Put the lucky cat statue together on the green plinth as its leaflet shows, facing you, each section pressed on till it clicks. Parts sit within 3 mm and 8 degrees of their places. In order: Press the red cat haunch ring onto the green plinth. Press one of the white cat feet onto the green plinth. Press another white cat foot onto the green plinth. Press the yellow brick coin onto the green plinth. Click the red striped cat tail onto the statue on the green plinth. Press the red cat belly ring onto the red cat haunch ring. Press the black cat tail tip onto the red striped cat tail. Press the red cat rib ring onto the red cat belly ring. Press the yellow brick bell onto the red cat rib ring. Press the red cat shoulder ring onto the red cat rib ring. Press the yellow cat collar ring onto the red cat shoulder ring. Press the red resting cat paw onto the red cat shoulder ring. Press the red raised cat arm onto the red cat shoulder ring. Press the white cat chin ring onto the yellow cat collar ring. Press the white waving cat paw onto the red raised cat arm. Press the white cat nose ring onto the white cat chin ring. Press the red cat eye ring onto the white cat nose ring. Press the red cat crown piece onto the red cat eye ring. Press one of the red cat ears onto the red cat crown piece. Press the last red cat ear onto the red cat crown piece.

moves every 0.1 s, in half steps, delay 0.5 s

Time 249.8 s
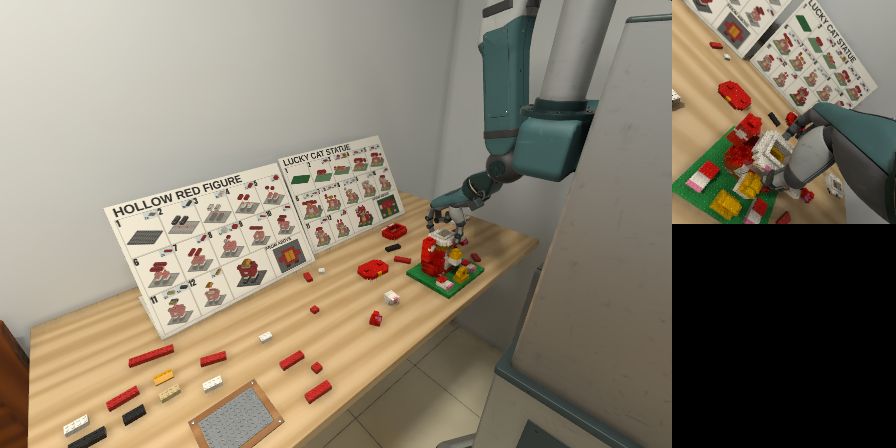C527 R564598428503600503435500576037t514510624i515579625m506545563e577458417

hold
hold
R500508500t502528495i503473494
R500514500t503535492i504467491
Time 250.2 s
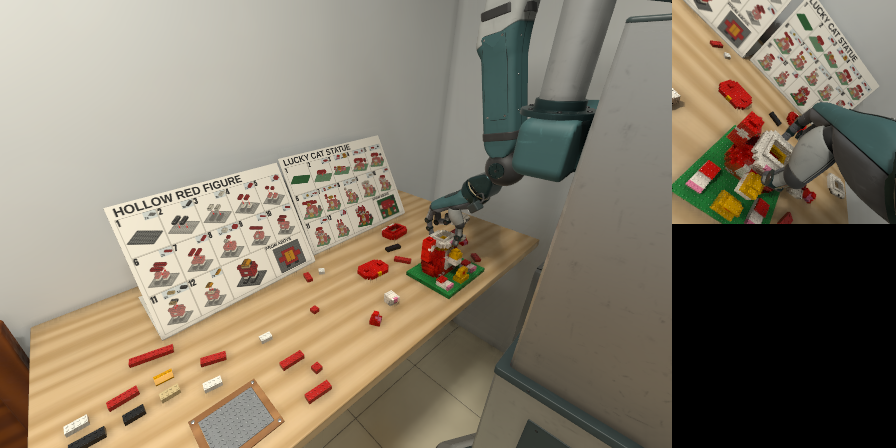C527 R564599428503600503436500576037t514510624i515579625m506545563e577459417

R501520498t503536492i505466491
R501524498t503537492i505466491
R500524500t504536492
R500522500
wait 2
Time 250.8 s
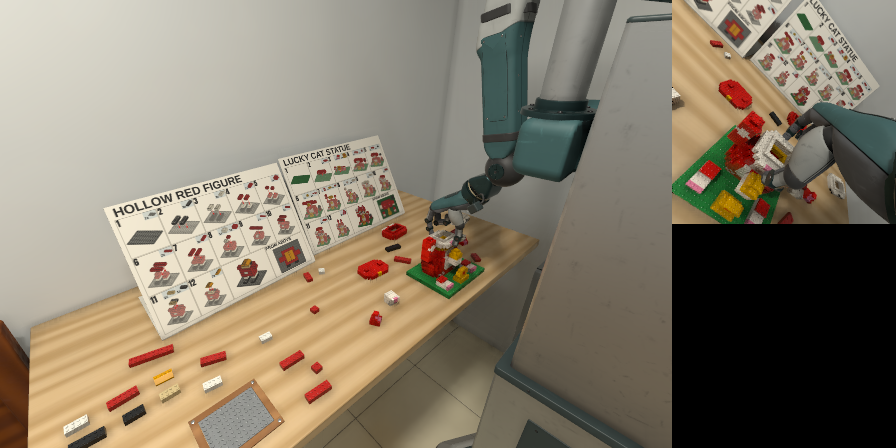C527 R564600428503600503435500576036t514511624i514579625m506545563e576460417

R500508500
R500498500t502528495i503473494
R500496500t501509499i501491499
Rt500499500i500501500
R501496498t500497500i500503500
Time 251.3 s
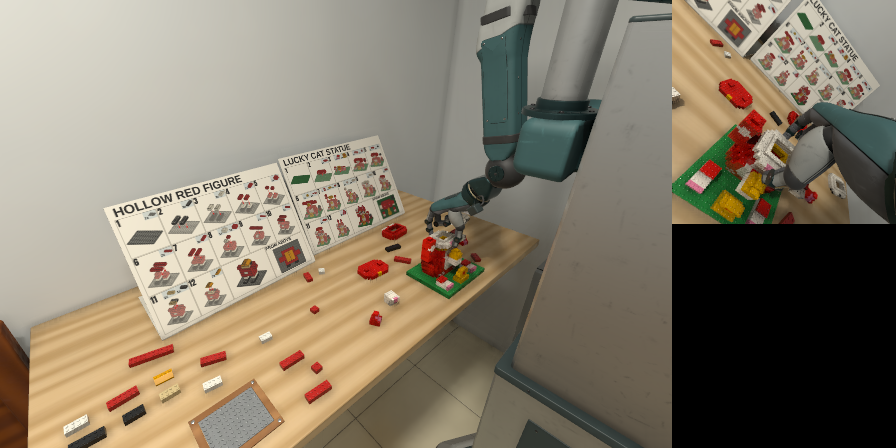C527 R564600428503600503436500576036t514511624i515579625m506545563e576460417

Rt500496500i500505500
Rt500492500i500510500m500499505
Rt500495500m500498507
Rt500498500i500505500m500499509
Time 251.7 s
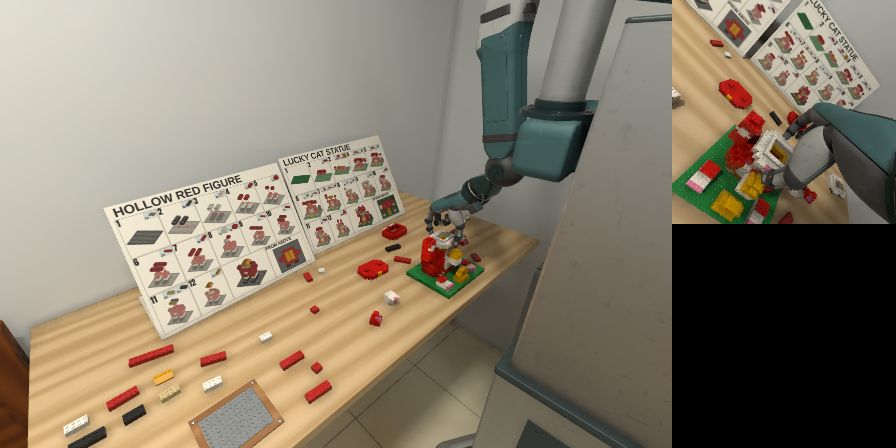C527 R564600428503600503436500576038t515510624i515579625m506545563e577459417

Rm500500506
R500496500t500508500i500492500m500501505
R500476500t500514500i500487500
R494452493499500502500i500488500
